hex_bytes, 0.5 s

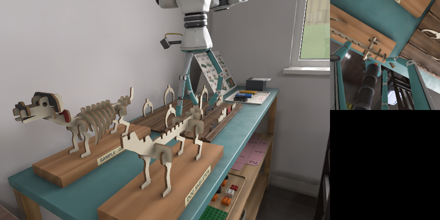R 86 169 619, 3 100 4, 54 -5 84, 94, tips 0 -113 192, 8 5 200, -33 19 200. Base. Camera 342, -1 29 96, 100 5 0

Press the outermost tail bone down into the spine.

8047FB7F780080080076F80081D8187617A17B6750866800800800800
